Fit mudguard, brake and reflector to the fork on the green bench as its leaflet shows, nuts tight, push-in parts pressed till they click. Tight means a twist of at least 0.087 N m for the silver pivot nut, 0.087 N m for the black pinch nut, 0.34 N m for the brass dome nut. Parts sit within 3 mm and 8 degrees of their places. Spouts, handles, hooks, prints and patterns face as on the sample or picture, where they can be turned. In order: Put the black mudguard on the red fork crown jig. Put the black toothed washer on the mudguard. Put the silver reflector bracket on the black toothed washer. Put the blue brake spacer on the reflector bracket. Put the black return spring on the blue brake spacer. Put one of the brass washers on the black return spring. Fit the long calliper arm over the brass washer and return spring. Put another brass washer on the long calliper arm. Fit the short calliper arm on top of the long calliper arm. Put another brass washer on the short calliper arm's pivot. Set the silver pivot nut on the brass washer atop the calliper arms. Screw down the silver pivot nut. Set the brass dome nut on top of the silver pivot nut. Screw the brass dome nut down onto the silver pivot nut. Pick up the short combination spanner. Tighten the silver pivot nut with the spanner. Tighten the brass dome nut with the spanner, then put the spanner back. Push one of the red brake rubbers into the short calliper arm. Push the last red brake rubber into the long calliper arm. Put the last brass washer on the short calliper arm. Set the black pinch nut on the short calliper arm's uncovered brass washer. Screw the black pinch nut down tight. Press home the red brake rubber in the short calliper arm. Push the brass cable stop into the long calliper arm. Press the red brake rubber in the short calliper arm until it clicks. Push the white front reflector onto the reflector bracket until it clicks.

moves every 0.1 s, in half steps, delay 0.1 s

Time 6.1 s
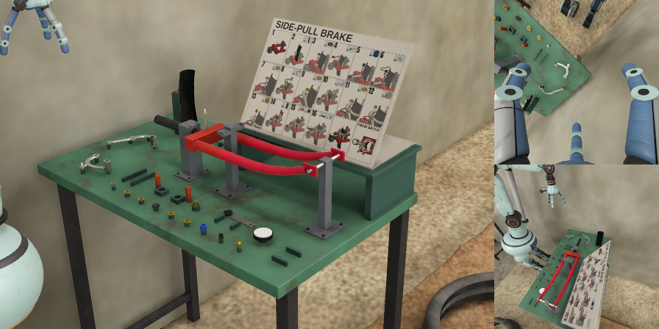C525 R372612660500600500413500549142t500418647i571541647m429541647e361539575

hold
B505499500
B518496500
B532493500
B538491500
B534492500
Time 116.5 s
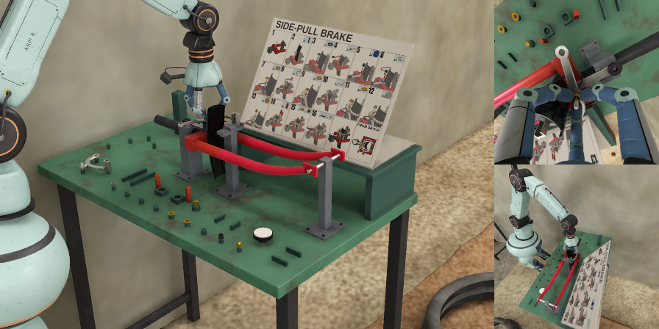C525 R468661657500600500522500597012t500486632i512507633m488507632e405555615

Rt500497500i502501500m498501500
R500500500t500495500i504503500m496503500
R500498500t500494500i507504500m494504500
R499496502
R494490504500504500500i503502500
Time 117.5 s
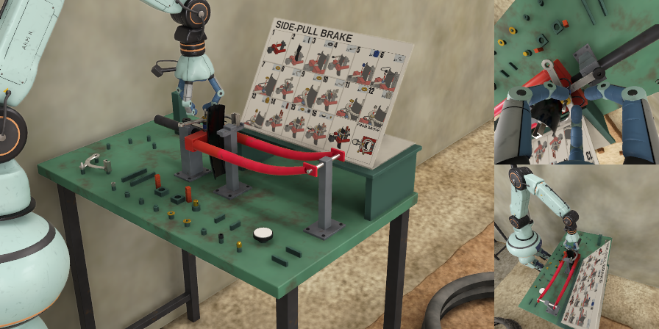C525 R461658662500600499532501595026t500479632i518511632m481511632e401554616

R414518533499534504500
R411526527499536504500
R410534520499534504500
R412540515501532504500
R412548508501532504500
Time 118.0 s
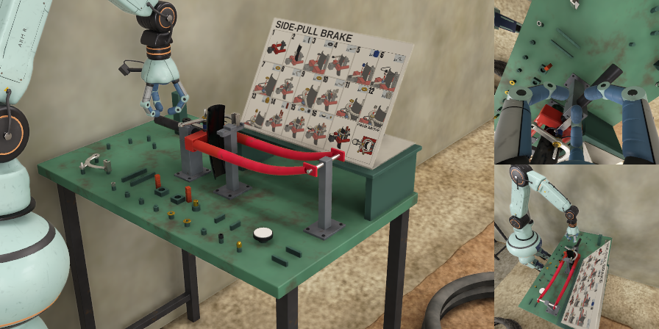C525 R437664671497600498560503580026t500479632i518511632m481511632e393551618

R413552505501530503500
R415560501499528502500
R420564499499526504500
R427566497501522504500
R433566497501518503500
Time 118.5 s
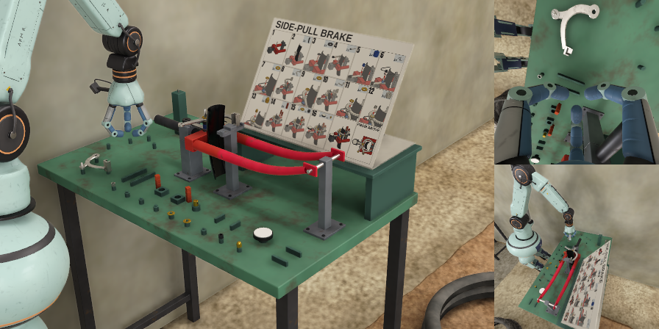C525 R414679672495600499579505560026t500479632i518511632m481511632e389552622

R453554496501512503500
R470542495501508503500
R488522498
R496508501
R500500500500500500500
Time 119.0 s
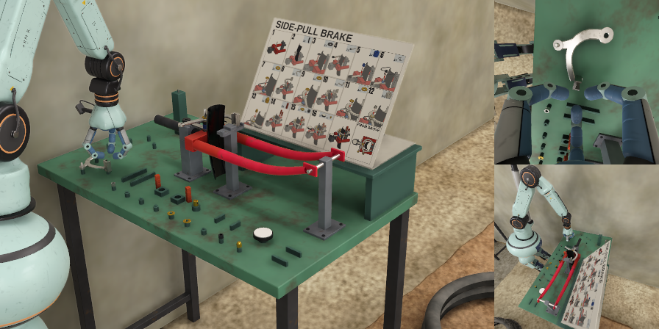C525 R403692671493600500586506551026t500479632i518511632m481511632e389556628

hold
hold
R500516500
R498530499
R496534499
R498528499
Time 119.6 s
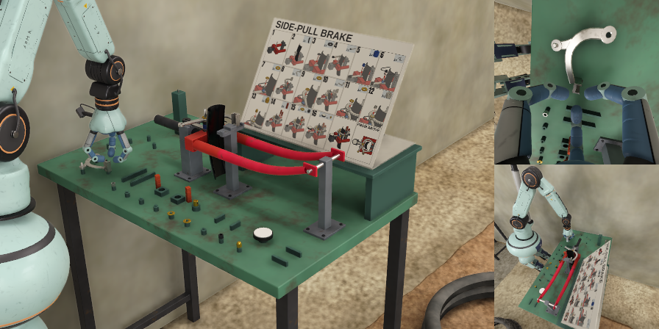C525 R403695671493600500586506551026t500479632i518511632m481511632e390558631

R498516499
R500504500
hold
hold
Rt500506500i496498500m504498500
hold
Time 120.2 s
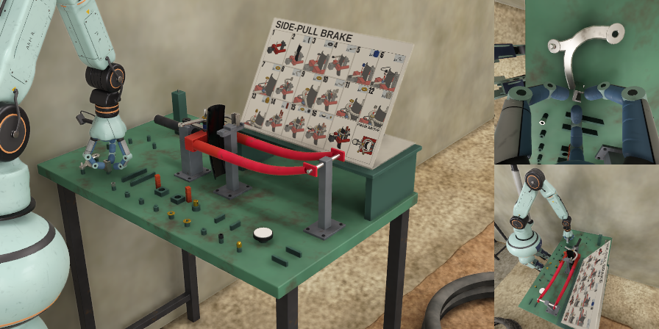C525 R402699670493600500586506551026t500479632i518511632m481511632e391560633

Ri496498500m504498500
Rt500503500i496497500m504498500
Rt500503500i496497500m504498500
Rt500503500i496497500m504498500
Rt500499500i496497500m504497500
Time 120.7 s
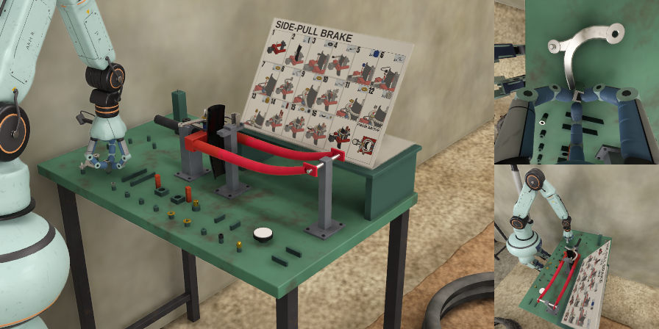C525 R402699670493600500586506551013t500486632i513507633m487508633e391560633

Ri500500499m504497500
Ri501500499m504497500
Rm505498500
Rm505498500
Rt500503498i496498497m503498497
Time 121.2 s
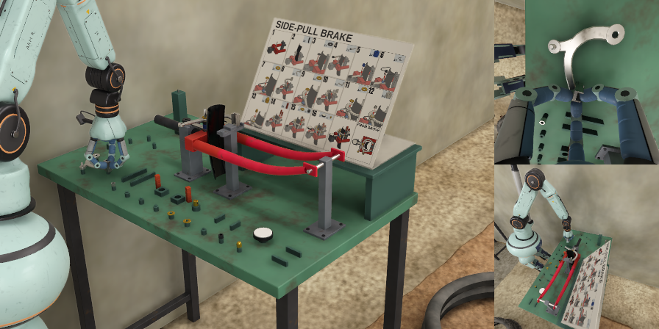C525 R402699670493600500586506551009t500485632i512507632m492504633e391560633

Rt500508496i489494493m508495492
Rt500510494i487493491m510494490
hold
hold
R508480496i488493491m511494490
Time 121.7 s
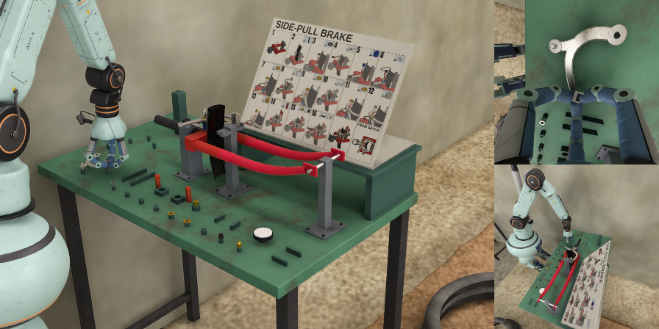C525 R402699670493600500586506551004t500487632i511506631m495503631e391560633

R516456491i487492491m512495490
R533436478t500509494i487492490
R550428467i486491489m513495488
R562422463t500511492i485491487m515494487
R565424462i484490487
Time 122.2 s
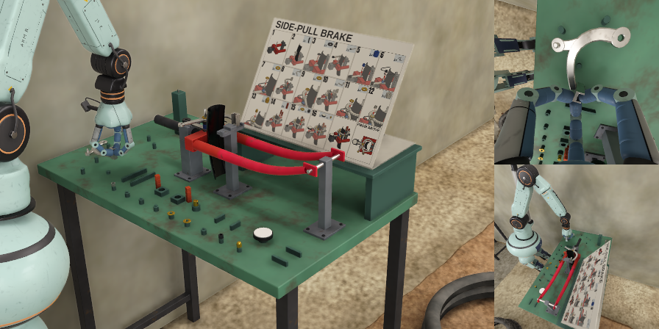C525 R408688667493600500585506552004t500488632i510506632m495502631e390553623

R567428463
R569430461
R576432461
R578434462
R581436464i485490486m516496487
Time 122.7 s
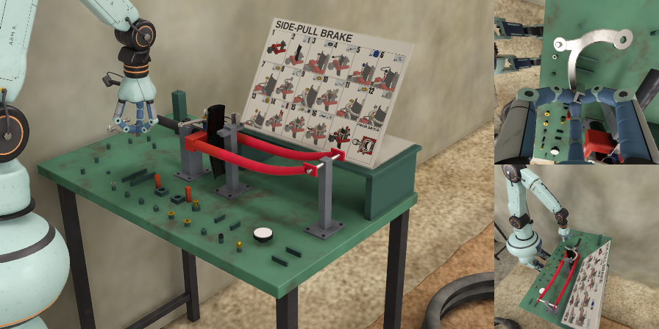C525 R426669657493600500585506552004t500488631i510507632m494501631e388546609

R583440466
R584446467
R588450468
R594456470
R595466473
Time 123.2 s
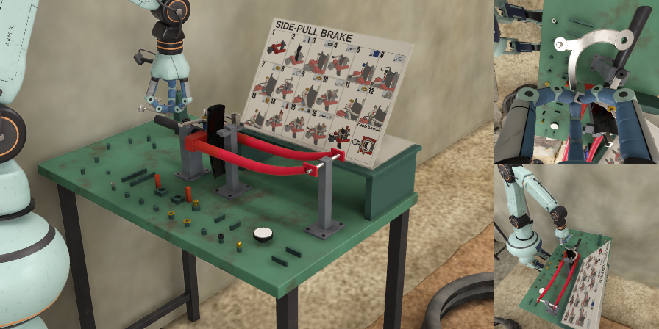C525 R451651647492600500585506552004t500488631i510507632m494501631e392546606

R598474476i485489486m517497487
R595484479
R576498485
R555506490
R527506497
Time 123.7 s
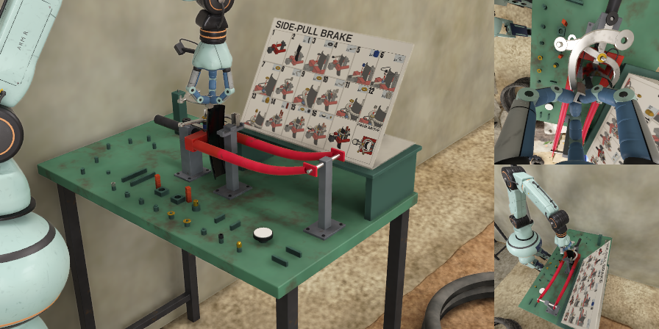C525 R475645641492600500585507551004t500488631i510507632m494501631e406552608

hold
Rm517498487
hold
R501502498500498500500
R506510494501488496500
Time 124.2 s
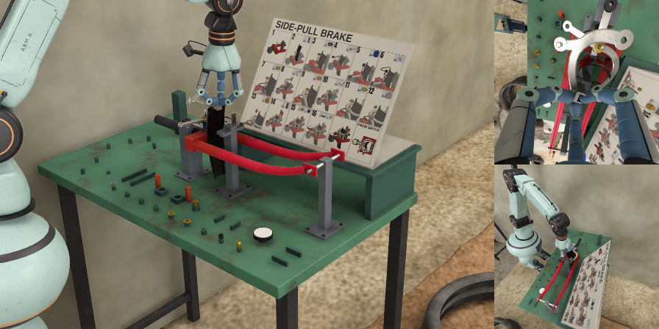C525 R478646640493600500585506552004t500488631i510507632m495502631e408554608

R510520489500480494500
R511526487500484494500
R507526492499492497500i484488485m517499487
R503516497
R500506500
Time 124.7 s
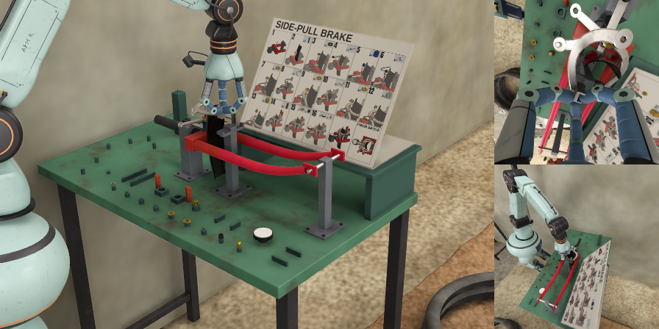C525 R481651638496600499579503561004t500488631i510507632m495502631e409555608

hold
hold
hold
R501502498500504500500
R499504497501506498500
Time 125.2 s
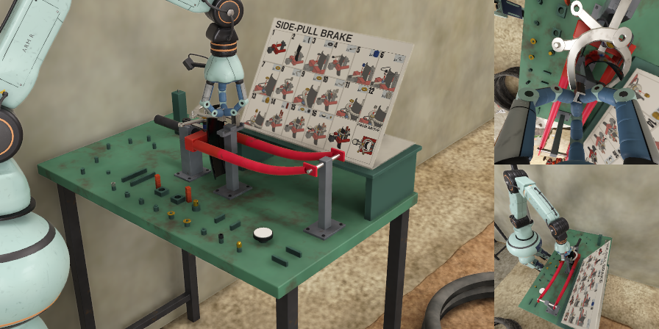C525 R481652638496600499579504561004t500488631i510507632m495503631e410555608

R499506497
R500508500500502500500
R502510501
R502508501i483488484m517499488
R500504500
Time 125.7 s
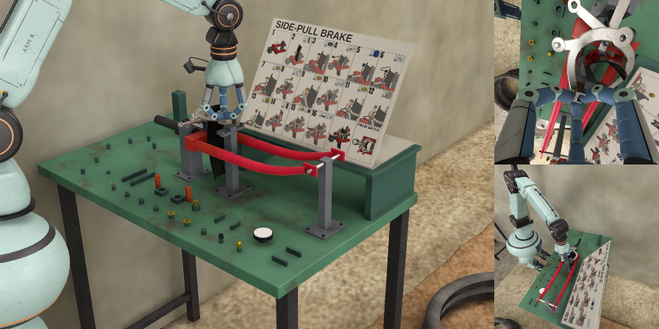C525 R481654638497600499581503558004t500488631i510507632m495503631e410555608

hold
hold
R500502500
R500506500
R500508500
R500510500
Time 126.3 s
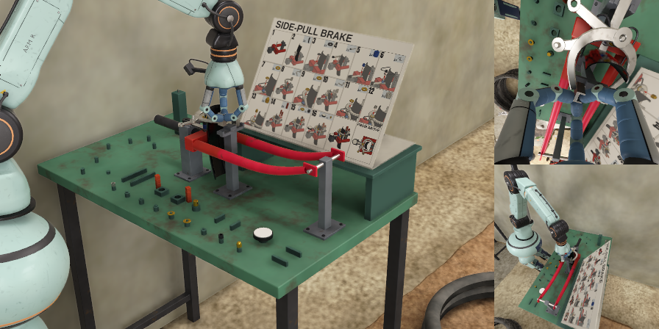C525 R481655638497600499581503558004t500488631i510507632m495503632e410555609

R498512499
R499512497
R501512498
R500510500
R500506500
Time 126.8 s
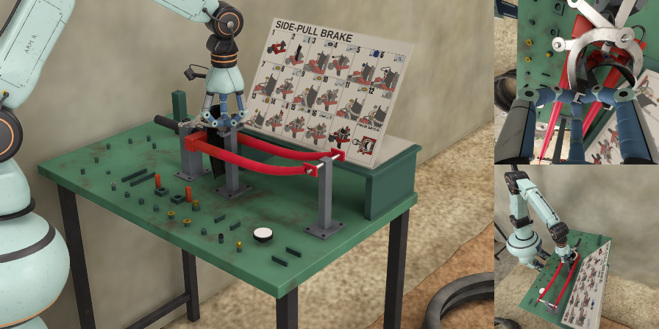C525 R481658637497600499581503558004t500488631i510507632m495503632e411556609

hold
hold
Rt500505497i491493493m508498495
Rt500500501i499500500m501500500
Rt500498500i502501500m498501500
Rt500496500i504502500m496502500
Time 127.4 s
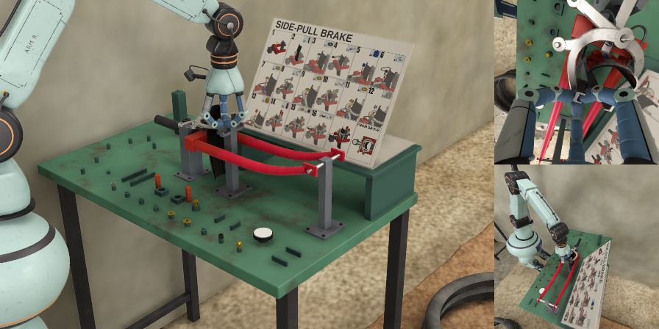C525 R481659637497600499581503558005t500488632i511508632m495503632e411556609

Rt500494500i505502500m490506500
Rt500494500i506502500
Rt500498500i502500500m494504501
Rt500501500
R500492500
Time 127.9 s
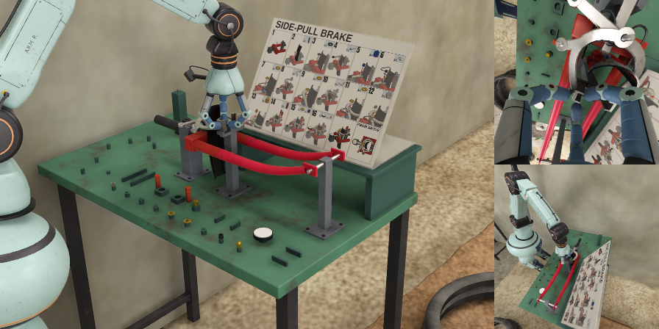C525 R481659637497600499581503558020t500481632i516509632m485508632e412556609

R500476500
R491470490501498498500
R476476472501492498500
R459492453501490498500
R443512441500490500500
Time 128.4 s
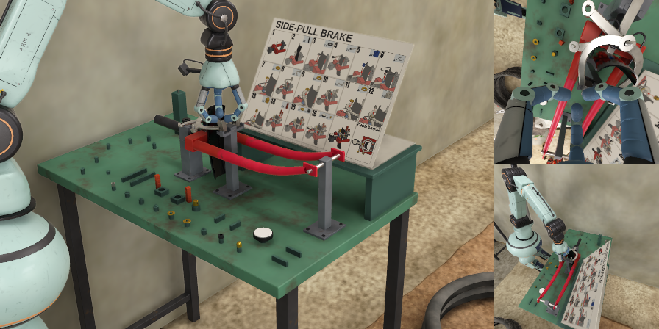C525 R477653633498600499579502561019t500483632i516509632m485509632e407553607

R431532437500490500500
R431548443500490500500
R435562451501492498500
R440572459500492500500
R445580463500492500500
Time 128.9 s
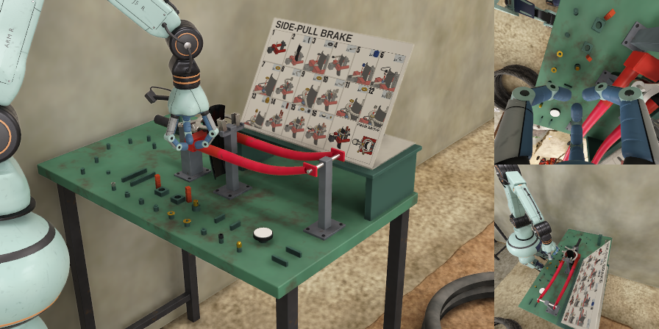C525 R460666618500600500573500568019t500483632i516509632m485509632e397547601

R453586470500494500500
R462592476500494500500
R470594483500494500500
R483580489499496497500
R489562494
